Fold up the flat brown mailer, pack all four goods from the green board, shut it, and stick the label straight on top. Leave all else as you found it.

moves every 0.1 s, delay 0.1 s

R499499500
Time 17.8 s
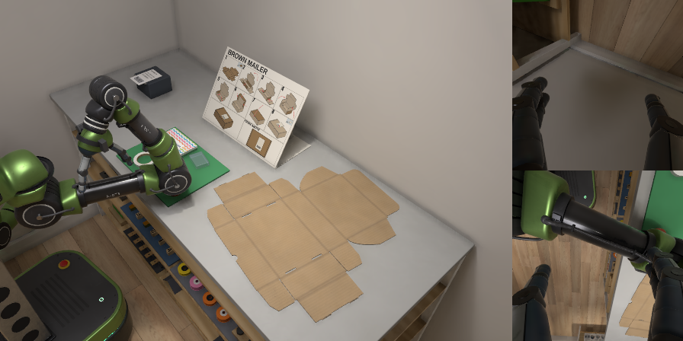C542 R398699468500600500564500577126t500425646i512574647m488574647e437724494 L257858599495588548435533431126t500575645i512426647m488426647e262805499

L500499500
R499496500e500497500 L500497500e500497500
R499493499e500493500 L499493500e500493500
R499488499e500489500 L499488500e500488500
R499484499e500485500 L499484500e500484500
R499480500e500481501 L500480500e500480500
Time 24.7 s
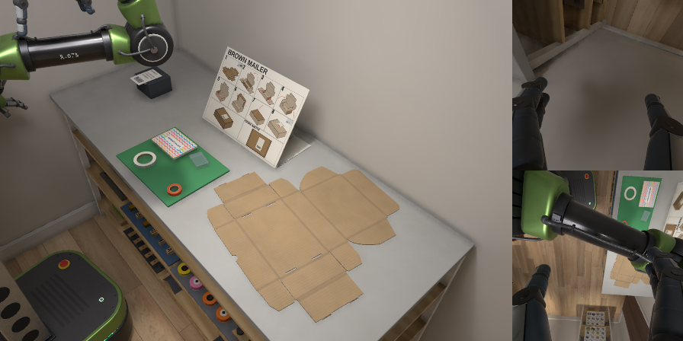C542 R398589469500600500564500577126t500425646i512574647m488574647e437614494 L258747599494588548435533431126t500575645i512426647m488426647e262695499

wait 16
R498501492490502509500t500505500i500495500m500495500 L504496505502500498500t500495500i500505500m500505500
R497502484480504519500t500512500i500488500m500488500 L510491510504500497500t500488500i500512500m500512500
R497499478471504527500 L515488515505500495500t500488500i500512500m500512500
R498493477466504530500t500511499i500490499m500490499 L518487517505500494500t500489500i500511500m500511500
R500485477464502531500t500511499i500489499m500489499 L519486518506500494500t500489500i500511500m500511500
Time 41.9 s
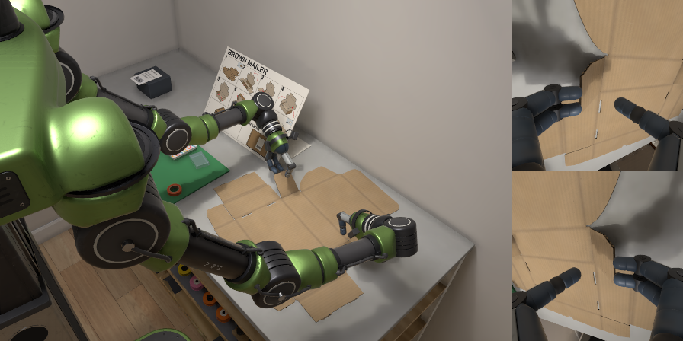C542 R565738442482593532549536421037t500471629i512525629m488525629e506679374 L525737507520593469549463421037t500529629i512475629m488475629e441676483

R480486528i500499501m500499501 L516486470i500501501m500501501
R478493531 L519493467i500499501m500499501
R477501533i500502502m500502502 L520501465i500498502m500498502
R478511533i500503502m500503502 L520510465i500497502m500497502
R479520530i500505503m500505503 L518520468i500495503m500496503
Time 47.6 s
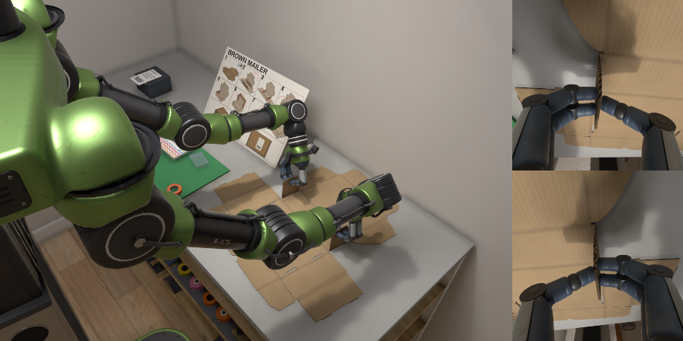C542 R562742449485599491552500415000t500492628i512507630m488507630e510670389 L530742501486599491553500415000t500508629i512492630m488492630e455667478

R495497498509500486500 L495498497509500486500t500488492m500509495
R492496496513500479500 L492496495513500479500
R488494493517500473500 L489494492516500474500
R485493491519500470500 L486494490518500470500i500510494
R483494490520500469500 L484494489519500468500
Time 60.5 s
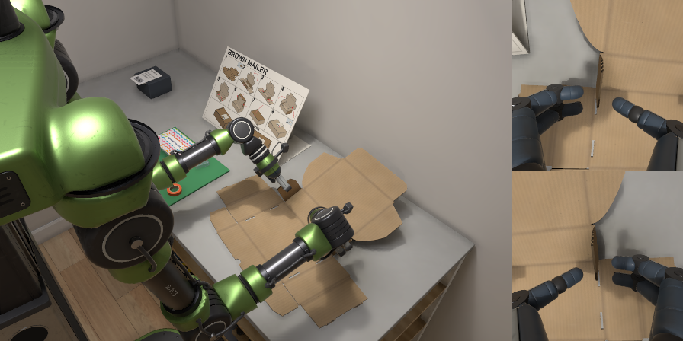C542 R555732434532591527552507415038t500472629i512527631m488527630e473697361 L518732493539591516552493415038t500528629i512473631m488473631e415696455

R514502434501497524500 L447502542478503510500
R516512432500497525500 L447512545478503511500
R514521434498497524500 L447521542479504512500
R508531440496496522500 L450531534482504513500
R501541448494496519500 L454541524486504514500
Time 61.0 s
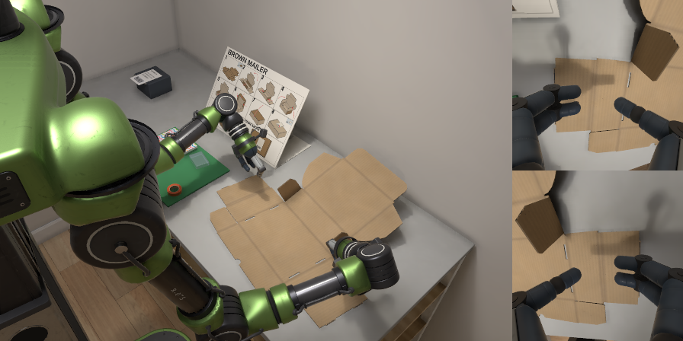C542 R560738408499596527551524417039t500472629i512528631m488528630e485694357 L497737509524596487550476417040t500529629i512472631m488472631e417693467

R497539462494496514500 L464539514490503511500
R496526478 L478526506495502508500
hold
hold
hold
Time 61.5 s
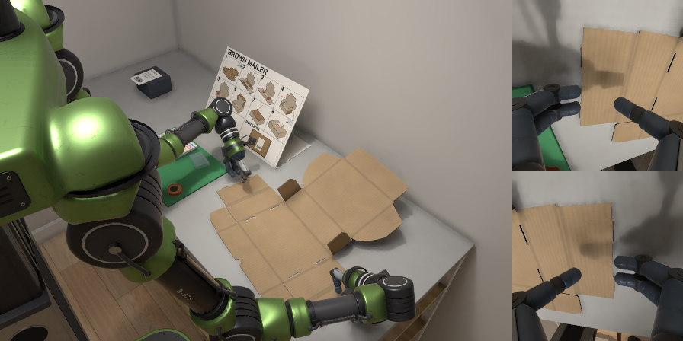C542 R558748399486596522551526418039t500472629i512528631m488528630e490692356 L488747513514597478551474418040t500529629i512472631m488472631e418691472

L499499499500500500500
R499501499 L499500499
R496507499 L498507499
R493513498 L496514498
R493516499500501500500 L496517497
R495515500 L498515497
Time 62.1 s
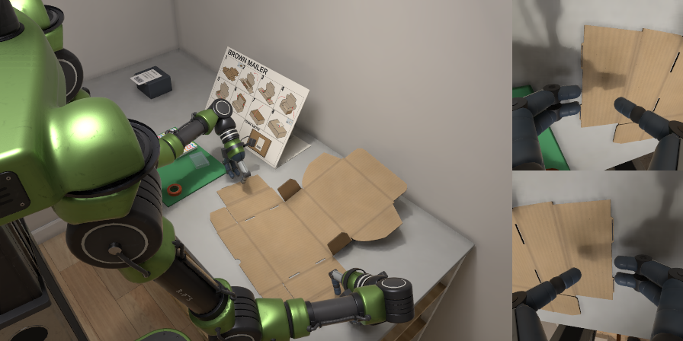C542 R557750398486597522551526418039t500472629i512528631m488528630e489692356 L488750512513597478551474418040t500529629i512472631m488472631e418692472

R496511502 L500511497
R497507502 L501507497
R497504503 L502503496
R496501504 L502501495
R496500505 L502500495
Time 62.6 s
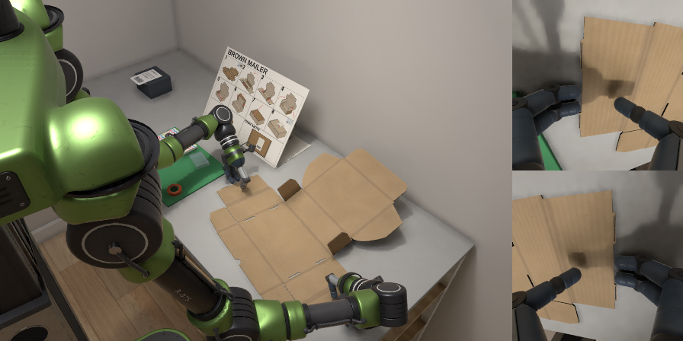C542 R556754399487597522550526417039t500472629i512528631m488528630e488693356 L488754511513597478551474418040t500529629i512472631m488472631e418692471

R496499504 L502499495
R497497503 L501497496
R497495502i500498500m500498500 L501495497
R498492502502500501500m500497500 L500492498498501499500i500503499m500503499
R498489501503500502500i500496499m500496500 L500489498497501497500m500504499
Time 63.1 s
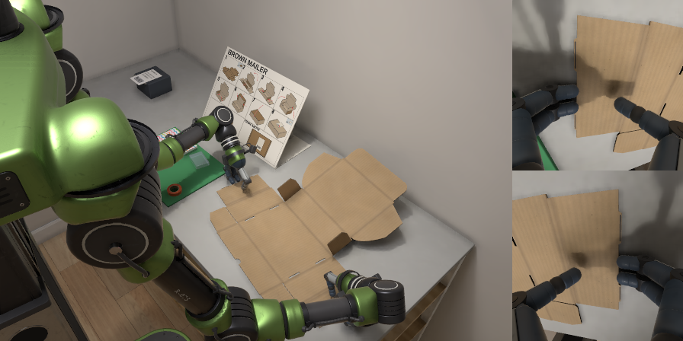C542 R555754400487597522550526417042t500472629i512531632m488531631e487693356 L489753510513597478551474418043t500529629i512469632m488469631e418692471

R498486501505500503500i500495498m500495499 L500486497495501497500i500505498m500505499
R497484502506500503500i500494498m500494499 L501484496495500496500i500506498m500506499
R496482505506500503500 L503481494494500496500
R495480507506499503500i500493497m500493498 L504480492494500496500i500507498m500507498
R493479510505499503500m500492498 L506479489495500497500i500508498m500508498
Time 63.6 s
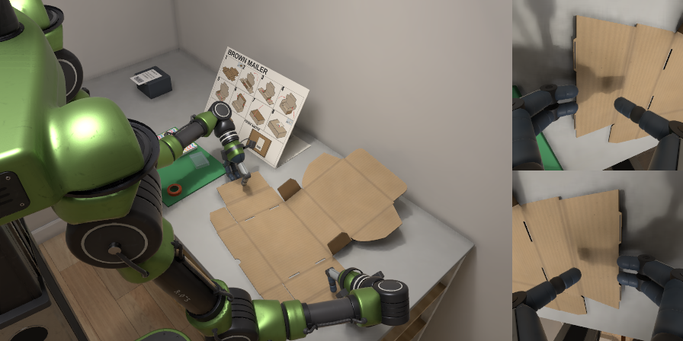C542 R555748401484595528549532419043t500472629i512531631m488531631e488693355 L489747509517595472549467419043t500529629i512469631m488469631e417692471

R491480512504500503500i500492497m500492498 L507480487496500498500i500508498
R490484514 L508484485i500508498m500508499
R491487513i500500501m500499500 L507487487i500501500m500500501
R491490513i500503502m500503501 L507490486i500497501m500497501
R490492514i500504502m500504501 L508492484i500496501m500496501
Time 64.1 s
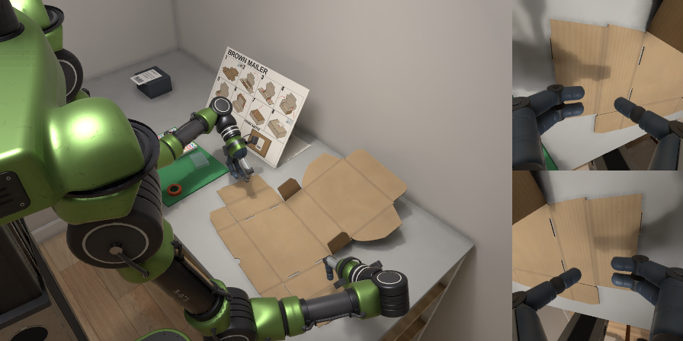C542 R552741406481593532548537420036t500472629i512524629m488524630e486693356 L492741505519593469549463421036t500529629i512476629m488476630e417692469

R489494516 L509495483i500497501
R488496517 L510496482
R488498517 L510498482
R490499515 L509499485
R498498503 L501499497
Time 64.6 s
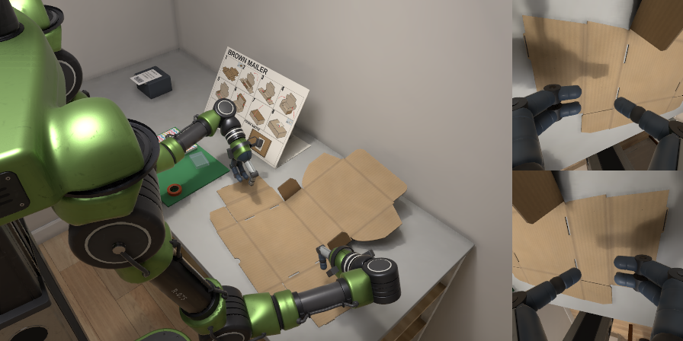C542 R548739413481593532548537420039t500472629i512528631m488527630e483694358 L496739498519593468548463421039t500529629i512473630m488473631e417693466

R507498488 L492498511
R514498476 L484498523
R516499469 L480498528
R507500468 L475500521
R494502467500502499500 L468501510
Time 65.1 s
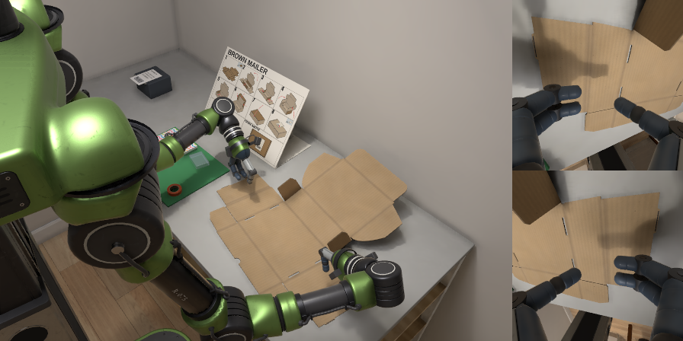C542 R551739407481593532548537420039t500472629i512528631m488527630e486693356 L492739504520593468548463421039t500529629i512473630m488473631e417693469

R474504466499504497500 L458504492502497500500
R457506465498505496500 L449506478504495500500
R445509466496505495500 L445509466506495501500
R443510469495504495500 L447510463507496502500
R458508479496503496500 L462508472
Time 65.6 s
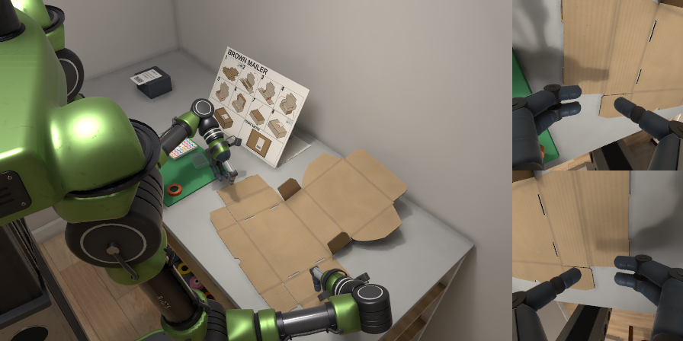C542 R539741393487594531545533417039t500472629i512528631m488527630e465699350 L474741499521594473552466422039t500529629i512473630m488473631e402698454

R477505489
L493502495
hold
hold
hold
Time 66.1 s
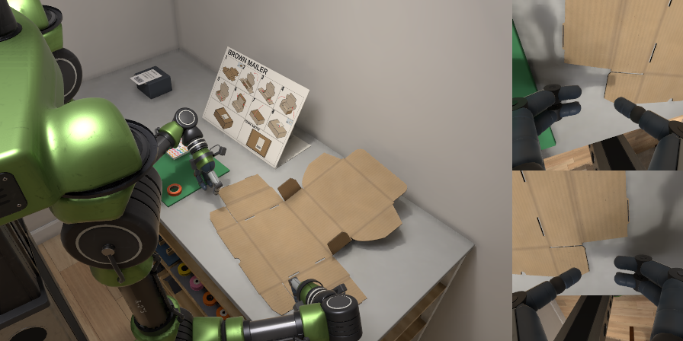C542 R531743389490595528544530415039t500472629i512528631m488527630e458699350 L467743494520595477554470421039t500529629i512473630m488473631e399699449

hold
hold
R498499498
L499500499
hold
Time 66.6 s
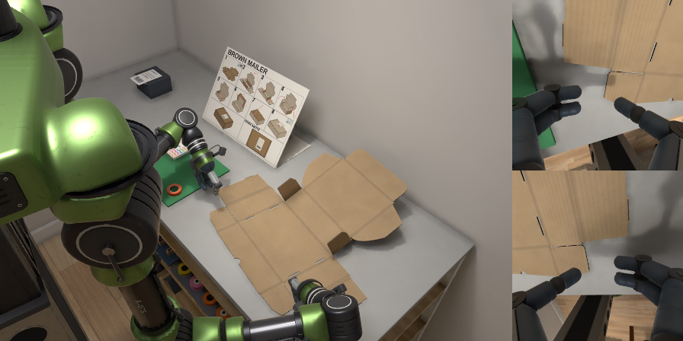C542 R530743389490595528544530415039t500472629i512528631m488527630e458699350 L467743493520595477554470421039t500529629i512473630m488473631e399699449

hold
hold
R519504505498497501500 L513504516500502501500
R539508511497495502500 L526508532501504503500
R554512517497494502500 L538512543501505503500
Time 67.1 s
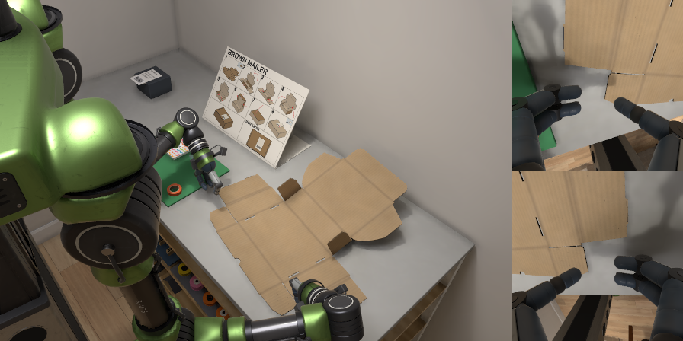C542 R535744390489596527546529416039t500472629i512528631m488527630e464699350 L470744497518595477552470420039t500529629i512473630m488473631e402698453

R556515520497495501500 L542515543501505503500
R550517520497497500500 L541516538502503503500
R542516519498498499500 L536516530
R527515514 L525515519
R513513509 L514514508
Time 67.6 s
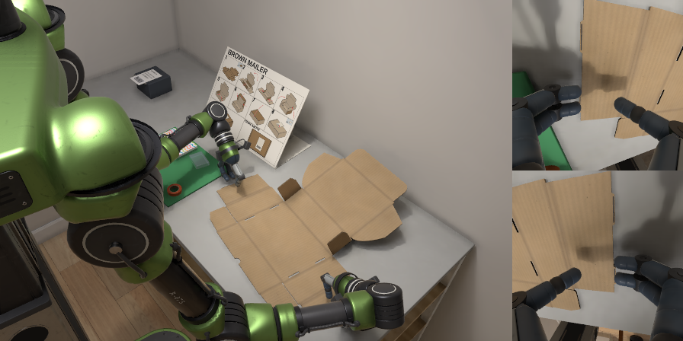C542 R555751398486596523550527417039t500472629i512528631m488527630e486693355 L486751512513596477550473418039t500529629i512473630m488473631e417692471

R503511504 L506511501
R499508503 L502508498
L500505498
hold
R499501500
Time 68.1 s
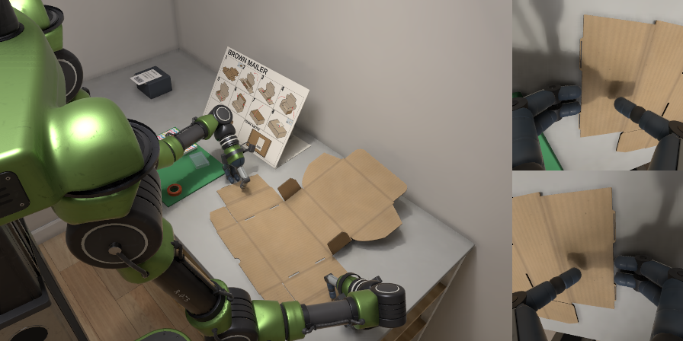C542 R556755399487596523550526417039t500472629i512528630m488527630e488693356 L488754512513597478550474417039t500529629i512473630m488473630e418691472

Li500499500
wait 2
R498499501 L500500498m500499500
R498498502500500500500m500501501 L501499497
R497498503 L502499496i500499501
R497498503 L502499496m500499501
R497497502 L501497497
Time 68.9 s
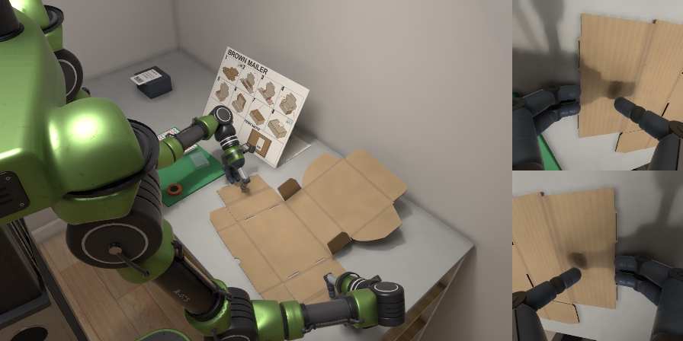C542 R555754400487597522550526417040t500472629i512528631m488528631e487693356 L488754511513597478550474418040t500529629i512472630m488472630e418692471

R498495502 L500495497
R498492501502500501500m500498499 L500492498498500499500m500501500
R499488501503500502500i500498499 L500489498497500498500
R498485501505500503500i500497499 L501486498496500497500i500503499m500503499
R498484502505500503500i500496499m500496499 L501484497495501497500m500504499
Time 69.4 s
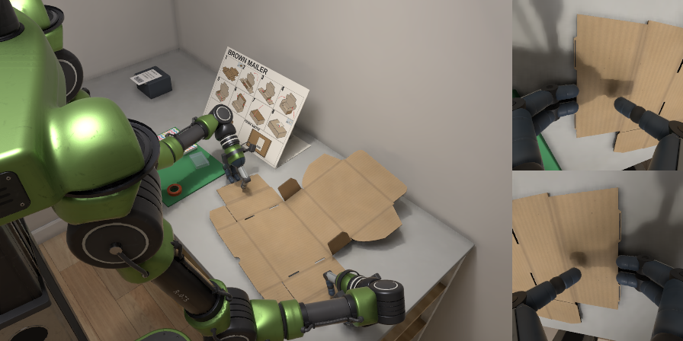C542 R555752400486596524550528418042t500472629i512530631m488530631e487693356 L488752511514596476550472418042t500529629i512469632m488469632e417692471

R498488502 L501488497496501497500i500505498
Ri500495499 Lm500506498
Rm500495498 L500497498i500506498
R498499501i500494498m500494498 Li500506498m500507498
Li500507498
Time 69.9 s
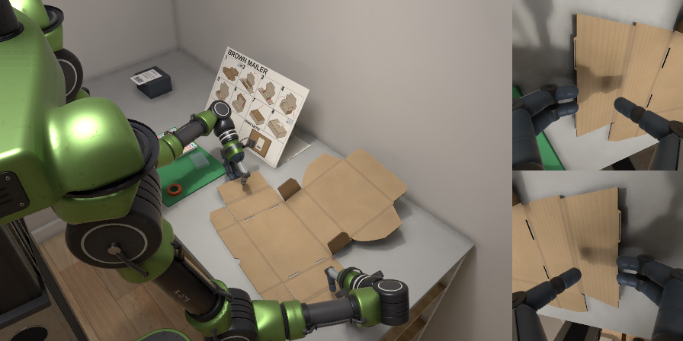C542 R555748400484595527549532419042t500472629i512530631m488530631e488693355 L488748510517595472549468419042t500529629i512470631m488470631e417691472

Ri500494498m500494498
Ri500494499m500494499 Lm500507499
R497496503502500501500i500494499m500493499 L502496496499500499500i500507499
R495490505503500502500i500493499 L503490494497500498500m500507499
R493484508504500502500 L505484490496500498500
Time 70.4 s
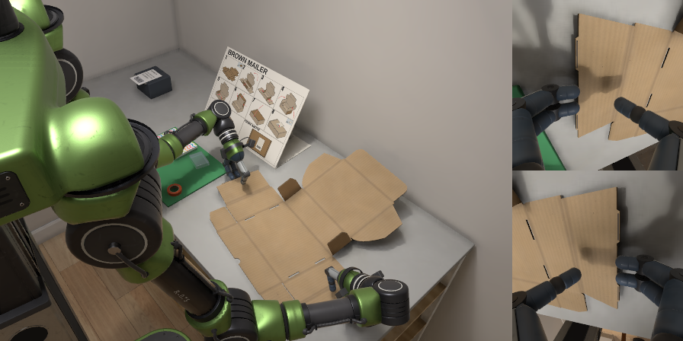C542 R555748401483595528549532419040t500472629i512529630m488529630e488693355 L488748510517595472549467419040t500529629i512471630m488471631e417692472

R491481511504500502500 L507481487496500498500
R489483513504500502500 L508483485497500498500m500507499
R489487515m500494499 L509487484i500507499
R488492516i500495500 L509492483
R488495517 L510495481
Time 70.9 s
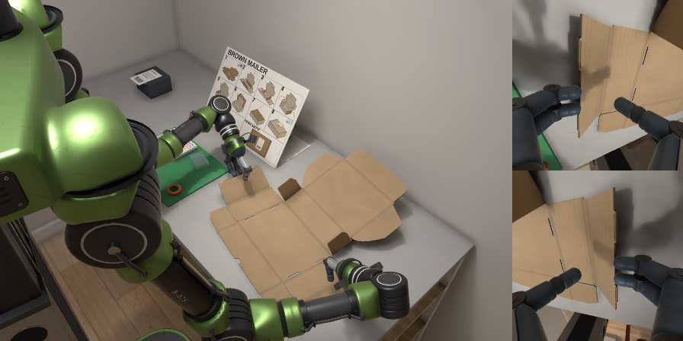C542 R552740404482593532548536420037t500472629i512526629m488526629e486693356 L491740506519593469548464420037t500529629i512474629m488474629e417692470

R489498515i500498502m500498502 L509498483i500502501m500503501
L507501487i500500502m500500502
R494504506i500502503m500502503 L504504492i500497503m500498503
Ri500504504m500504504 Li500495504m500496504
Ri500506505m500506505 Li500494505m500494505
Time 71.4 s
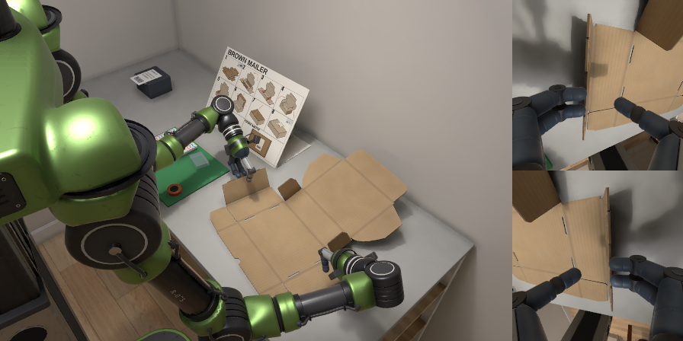C542 R550738408482593532548537420033t500472629i512521628m488521628e485694357 L493738502519593469548464420033t500529629i512479627m488479627e417693469

Ri500507505m500507505 Li500492505m500493505
Ri500508505m500508505 Li500492506m500492506
Ri500508505m500508505 Li500491506m500492506
Ri500508505m500507505 Li500491506m500492506
Ri500507505m500507505 Lm500493506
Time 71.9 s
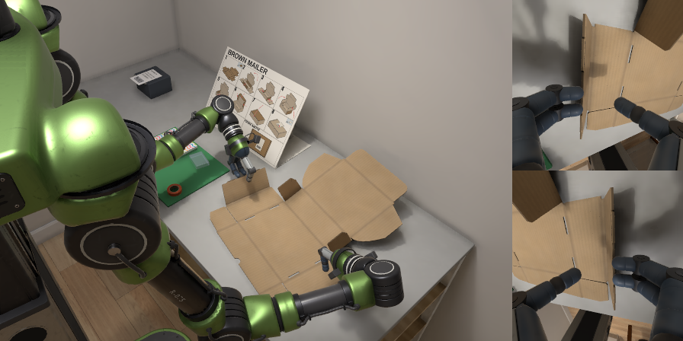C542 R550737408482593532548537420038t500472629i512526629m488526629e485694357 L493738502519593469548464420038t500529629i512474629m488474629e417693469

Li500493505m500494505
Ri500505504 Lm500495505
Rm500503504
Li500497504m500498504
Ri500502503m500501503 Li500499503m500500504
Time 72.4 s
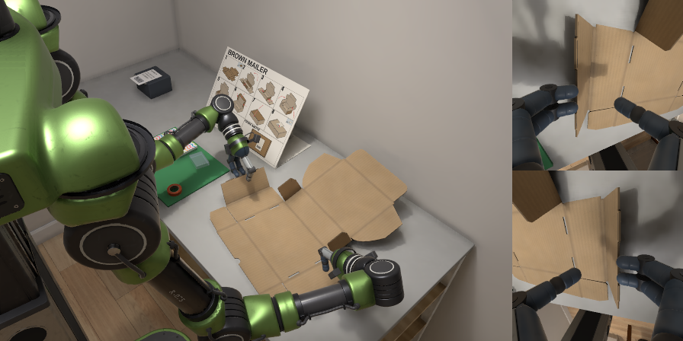C542 R550737408482593531548536420042t500472629i512531631m488531631e485694357 L493737503519594470548465420044t500529629i512468631m488468631e418693469

Ri500501503m500500504 Li500500503
R494507506i500500503 L504507492i500501503m500502503
R491505512m500499504 L507505485i500502502m500503503
R487504518i500499502m500499503 L511504480i500502502m500503503
R485505521m500499503 L513505476i500502502m500503502
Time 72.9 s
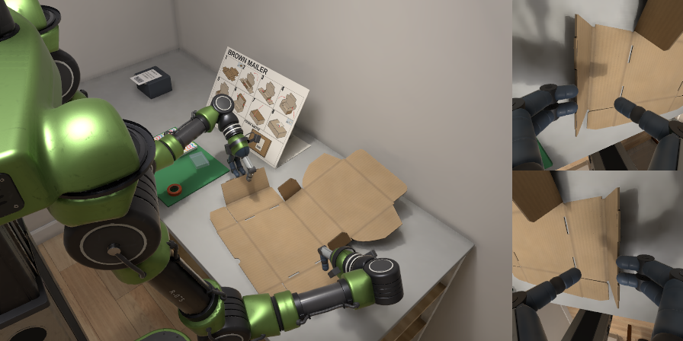C542 R549736410482593531548536420041t500472629i512529631m488529631e484694357 L494736501519594470548465420041t500529629i512470631m488470631e418693468

R486507520 L512507477m500501503
R488507517 L510508481m500498504
R493507508m500505504 L504507491i500494504m500495504
R502505494i500508504m500507505 L496505505i500492504m500492504
R509505482501500501500i500509504m500509505 L488505517i500490504m500490505
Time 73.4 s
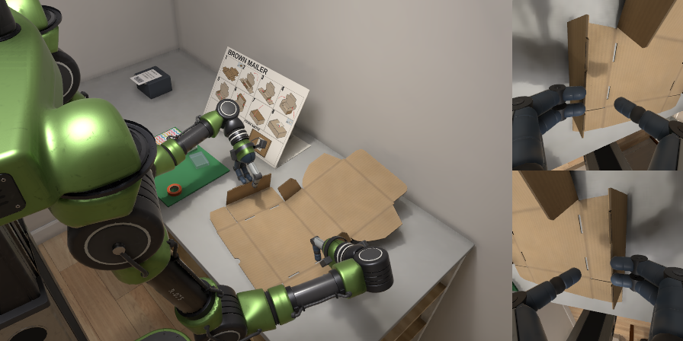C542 R545736416482593532548536420034t500471629i512523630m488523630e482695358 L498736494519593469548464420033t500529629i512478630m488479629e418694465

R514506474i500510504m500510504 L484506525i500489504m500489505
R515508473i500510503m500510504 L483508526i500488504m500488505
R514508474i500509504m500510504 L483509525i500488504m500489505
R507508475 L481508519m500491504
R497506474i500503501 L476507509
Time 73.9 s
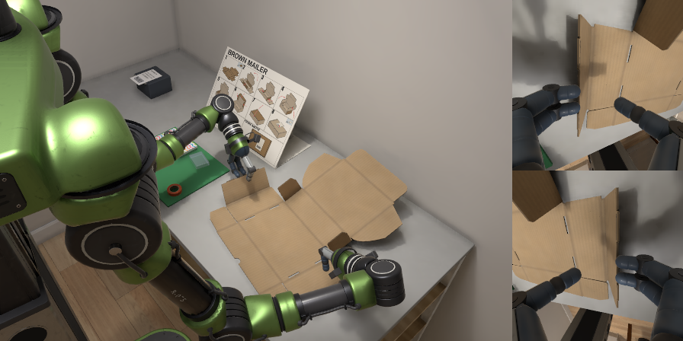C542 R551738406481593532548537420044t500472629i512533633m488532633e486694356 L492738504519593469548463420044t500529629i512467633m488468633e417692470

R481505470500502499500i500497498m500498498 L465505497500499500500i500504498m500501499
R464506466499504497500i500495497m500494497 L454506482503496500500i500507497m500506497
R450508465497506495500i500495498m500494497 L446508471505495500500
R442511467495505495500i500497498 L444511464507495501500m500505497
R449510474495504495500i500498499m500498499 L454509468506496502500
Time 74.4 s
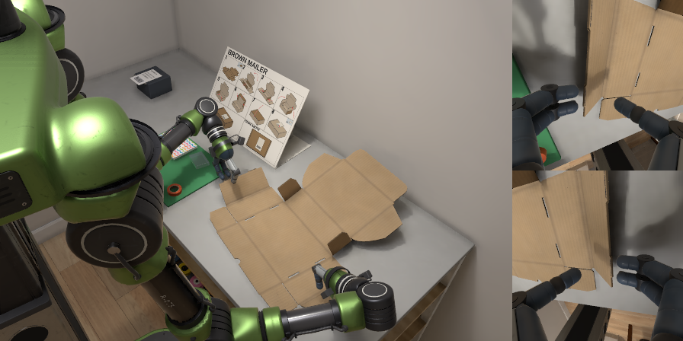C542 R540741394486594531545534418041t500472629i512529631m488529631e467698351 L476741500521594472551466421041t500529629i512471631m488470632e404698456

R468507485 L471507479
R486503493
hold
hold
hold
